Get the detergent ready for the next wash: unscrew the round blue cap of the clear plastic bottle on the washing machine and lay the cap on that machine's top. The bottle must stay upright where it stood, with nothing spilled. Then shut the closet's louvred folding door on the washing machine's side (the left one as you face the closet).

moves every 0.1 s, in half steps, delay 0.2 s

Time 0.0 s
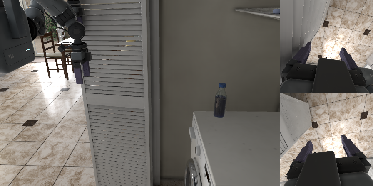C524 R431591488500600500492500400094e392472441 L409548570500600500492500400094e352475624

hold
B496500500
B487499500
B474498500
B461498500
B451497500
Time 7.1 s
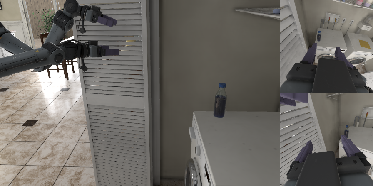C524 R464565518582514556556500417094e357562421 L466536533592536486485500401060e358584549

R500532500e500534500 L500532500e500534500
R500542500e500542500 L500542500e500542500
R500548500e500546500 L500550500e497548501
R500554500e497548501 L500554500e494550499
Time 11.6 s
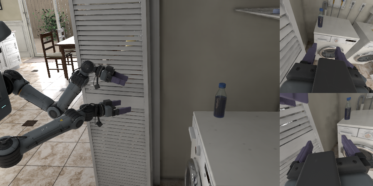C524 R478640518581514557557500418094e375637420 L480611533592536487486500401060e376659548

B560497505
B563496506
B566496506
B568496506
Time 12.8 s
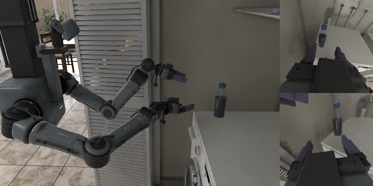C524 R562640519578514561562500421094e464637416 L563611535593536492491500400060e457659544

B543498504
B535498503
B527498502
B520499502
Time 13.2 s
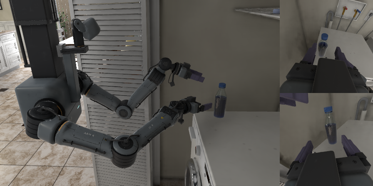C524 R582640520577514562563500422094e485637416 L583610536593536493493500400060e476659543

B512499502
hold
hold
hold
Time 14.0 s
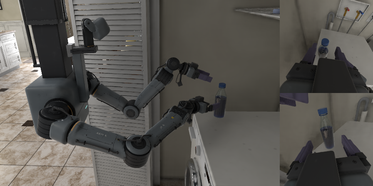C524 R589640521577514563563500422094e491637416 L590611536593536494493500400060e482659543

R511506509500496500500 L511504502502508508494
R527514518500492500500 L524506503503518518500
R544516528500486500500 L537506503507528527500
R551518535500484500500 L545510506510534534500
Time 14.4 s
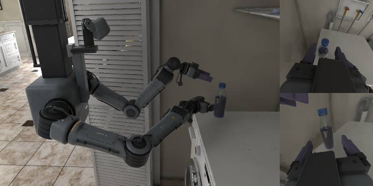C524 R591641522575514564565500424094e491637419 L592612536591540490489501401060e483655540

R548514537500490500500 L546514504508538533500
R542510539500496500490 L542518499506540529500
R539504537 L538528490502542513500
R537502536 L534530485497540498500
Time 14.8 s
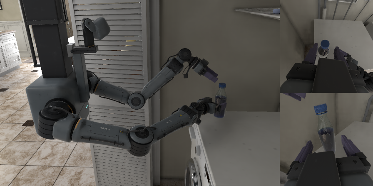C524 R601644530569514571571500430094e494633436 L602614537574561471463501407054e492633540

R530502532 L528530484497532494500
R520502521500502500471 L519520491497522494460
R511500509 L511512497498512496460
L504502498498504499460
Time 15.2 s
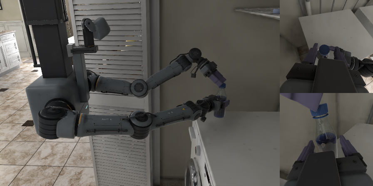C524 R608645537569514571572500430077e492627455 L608620534563561452439500421054e494624543

hold
L500502500500500500460
L498502499
R500502500498500499504
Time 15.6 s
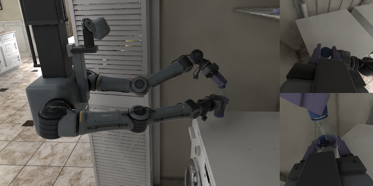C524 R609644538569513571571500430062e491627457 L609621533562560449436500423034e494623543

hold
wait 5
R503502499500508500500 L500504500502482501500
R503502499500514500500 L501502503502464501500
R503502495497522501500 L502502504499448502500
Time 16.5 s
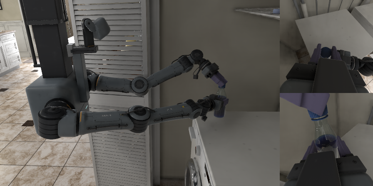C524 R609644538570513570571500429062e492627456 L609621534564560452439501421034e494625542

R505502496497528501500 L503502506499440502500
R505502496497530501500 L501502505500438500500
R502502497497526501500 L500502507500438500500
R502502497497524501500 L499502506501440503500
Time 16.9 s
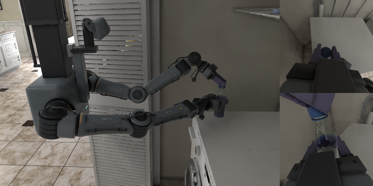C524 R610644537581513557557501418062e492632453 L610621535578559480476500403034e491635539

R504502498497524501500 L499504506501440503500e509468505
R503502499497524501500 L498504508501440503500
R501502498497522501500 L496504507500442504500
R500502500497520501500 L495504509499448502500
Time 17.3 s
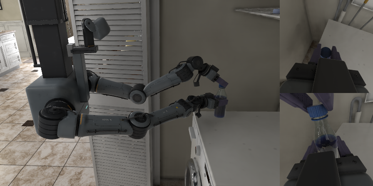C524 R610644536590513541541501409062e490633456 L610620536579559516520500402034e492630540

R500502500497516501500 L493504508501458503515
R500502500498510499500 L492502505501474503500
L494504503
hold
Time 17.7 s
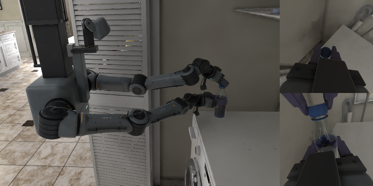C524 R610645536594514530530501405062e489633462 L610620537571559539549499413035e492615534

L499500502
hold
R500502500500498500500 L500500500500504500500
R499502502498490499500 L502500497500522500500
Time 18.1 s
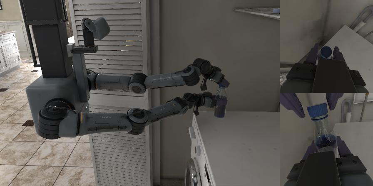C524 R610645536595514529530501405062e489632462 L610621537570560539549500413049e492614534

R499502502498482499500 L503502495499542502500
R499502502500476500500e511496465 L501502494499558502500
R499502502500474500500 L501500494500566500500
R498502499498472499500 L500498496501570498500
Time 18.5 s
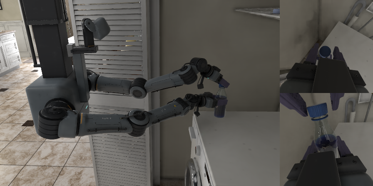C524 R610645537590514541541501409062e490632457 L610621536577561518522500403049e493628540

R499502502499470497500 L499498495501572498500
R499502502498470499500 L497502494498572499500
R499502502498472499500 L497502494498570499500
R498502499498476499500 L497500494500562500500
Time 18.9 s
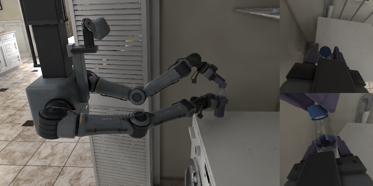C524 R610645538579514559560501420062e492630454 L610621535576560475469500405049e491634539

R498502499500480500500 L497498494500550500460
R500502500501488498500 L497498494500530500460
R498500499501496498500 L498500496499510502460
hold
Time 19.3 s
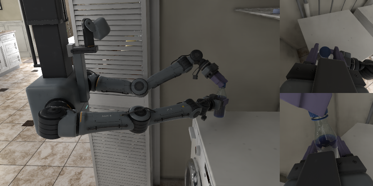C524 R610645538570514570571501429062e491627458 L609621534562560450437501423049e494623543

hold
R500502500 L501500503500500500460
L500500500500500500500
hold
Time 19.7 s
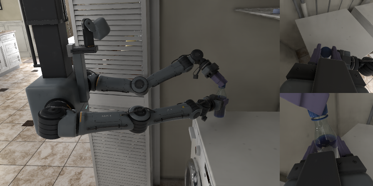C524 R609644538570513570571500430062e491627457 L609621533561560449436500423034e494623544

L498500499500496500500
R502502501498506499500 L501502503500482500500
R503502499500514500500 L502502504500466500500
R501502498500520500500 L501502503500454500500
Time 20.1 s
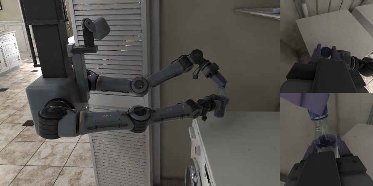C524 R609644538571514569570500429062e492627457 L610621534564560453441500419034e494625542

R500502496499522502500 L500500504500444500500
R501502498499524502500 L500500507500442500500
R504502498497524501500 L500500507499442502500
R503502499497524501500 L500500507501442503500e505490512
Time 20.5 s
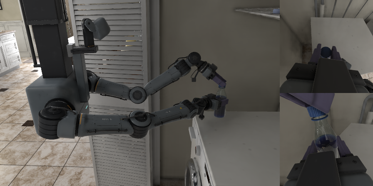C524 R610644537581513557557501418062e492632453 L610620534578560481476500403034e491636540

R502502497497524501500 L499502506501442503500
R502502497497524501500 L499502506501442503500
R501502498497522501500 L498502508501442503500
R500502500498520499500 L495502509501448503500
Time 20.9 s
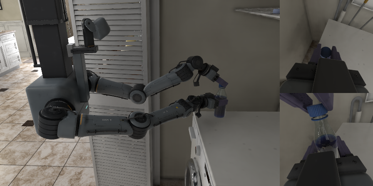C524 R610644536590514541541501409062e490633456 L610620536579560516520500402034e492630541

R500502500497518498500 L493502508501458503515
R500502500 L494502506501474503500
L495502504
hold
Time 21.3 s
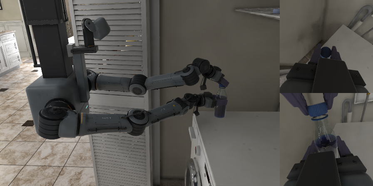C524 R610645536594514530530501405062e489633462 L610620537570560539549499413034e492615534

hold
hold
R500502500500500500500 L499500497500504500500
R500502500500492500500 L500500496500522500500
